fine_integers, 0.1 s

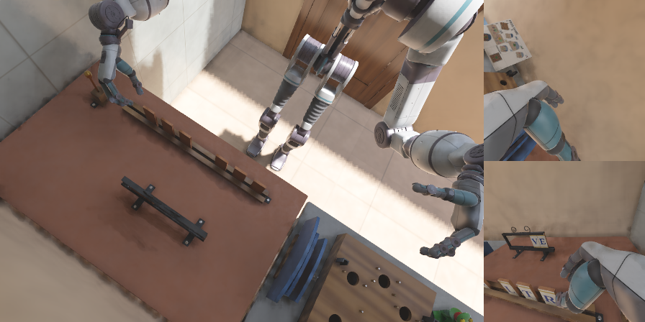R 566 -525 142, 4 63 -77, 100 -6 0, 34, tips 22 31 153, 30 85 155, 6 85 155. L 582 365 433, 58 -81 -7, -79 -59 16, 119, tips 21 13 152, 30 -130 154, 6 -130 154. Base. Camera 911 -35 977, -38 -5 -92, -48 86 15
56613,-52537,14249,-18859,-17719,-6717,3424,2172,3058,15306,2982,8501,15463,567,8545,15466,58234,36517,43326,17419,-7174,14979,11900,2135,1350,15194,2994,-12956,15361,580,-13006,15449,0,0,0

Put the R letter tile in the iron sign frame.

56663,-52225,13948,-18861,-17718,-6713,3052,2172,3358,15306,2982,8201,15463,567,8144,15466,58236,36516,43312,17418,-7176,14976,11900,2134,1349,15194,2994,-12955,15362,580,-13005,15449,3,8,-1
